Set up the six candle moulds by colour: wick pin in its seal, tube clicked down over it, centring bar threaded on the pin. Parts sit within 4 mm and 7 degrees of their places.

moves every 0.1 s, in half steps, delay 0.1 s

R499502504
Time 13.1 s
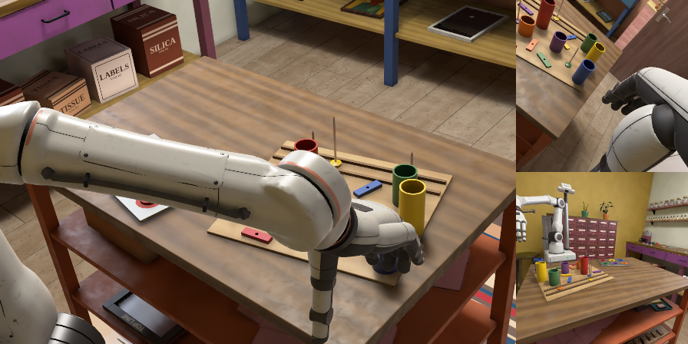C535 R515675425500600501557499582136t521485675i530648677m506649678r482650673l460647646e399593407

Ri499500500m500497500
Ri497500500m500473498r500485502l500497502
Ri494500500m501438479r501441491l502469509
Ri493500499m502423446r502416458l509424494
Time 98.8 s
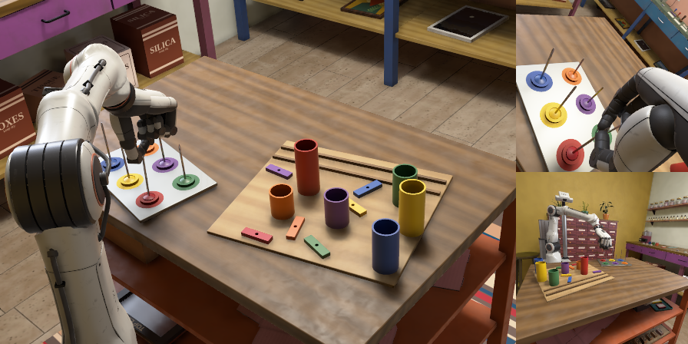C535 R422696552498600500531501595000t524557654i527576656m509564589r486561580l469559572e429618420

R495510485515500495500
R492510481517500495500
R493510483517500495500
R496510489511500496500
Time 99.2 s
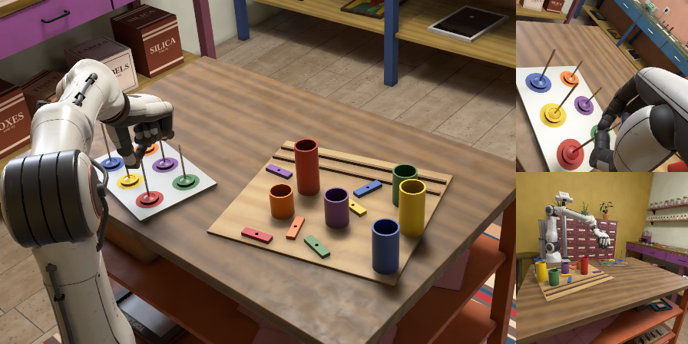C535 R421696549502599512531488594000t524557654i527576656m509564589r486561580l469559572e430617411

hold
R502510510492502501500
R505510517487502505500
R505510517487500505500
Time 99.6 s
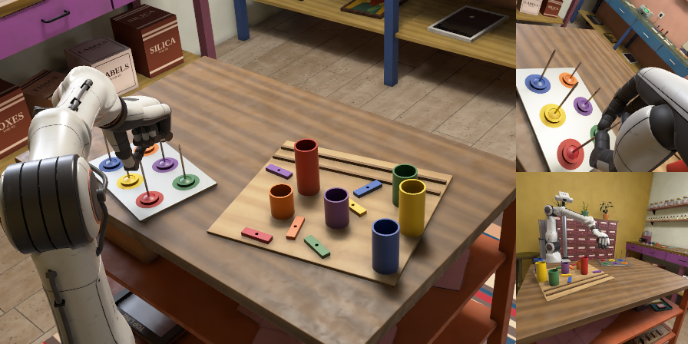C535 R422696550501600510531491594000t524557654i527576656m509564589r486561580l469559572e430617413

R502510512490498502500
R499512504498500500500
R498512498504500499500
Rt503510496r500501499
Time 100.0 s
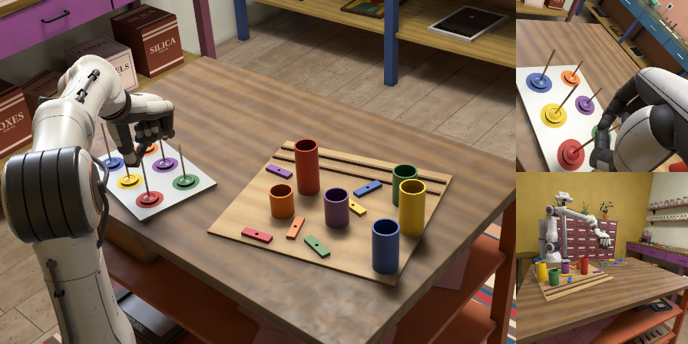C535 R421696550500600508531493595000t524557654i527576656m509564589r486561580l469559572e429617414

R500510500
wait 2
Rt502507497i501493497
Rt500502499i500497499
Rt500499500i500501500
Rt500499500
R500510502t500498500i500502500
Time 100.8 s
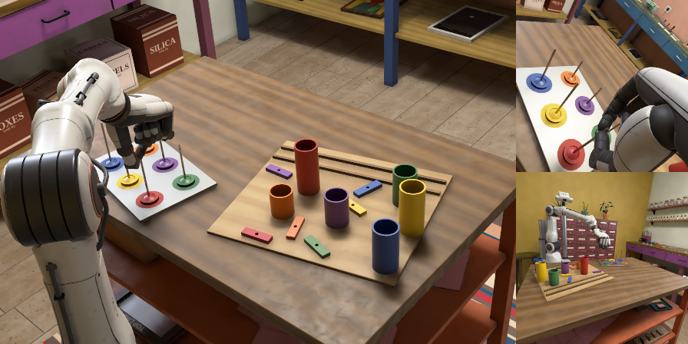C535 R421696550500600508531492595000t524555653i527577656m509564589r486561579l469559572e430617413

Rt500498500i500502500
Rt500495500i499506500m500499503r500499502l500499502
Rt500495501i499506501m500499508
Rm500499508r500497508l500499506
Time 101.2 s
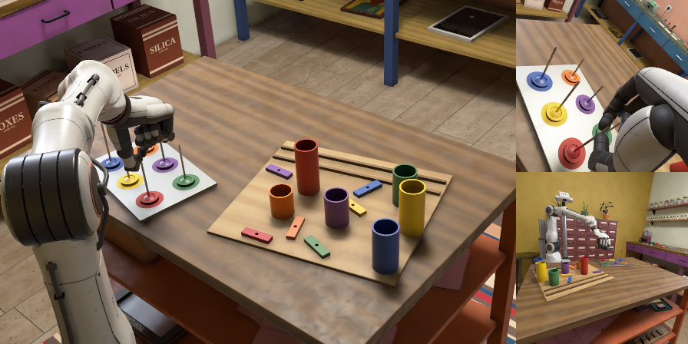C535 R422697550500600508531493595000t524552654i526582656m509563591r486561580l469559573e430617414

Rm499500509r500498505l502496506
R499500504m499499508r500496506l501498508
R501490504500500498500m500498506r500499507
R501474504m500499504l500501504
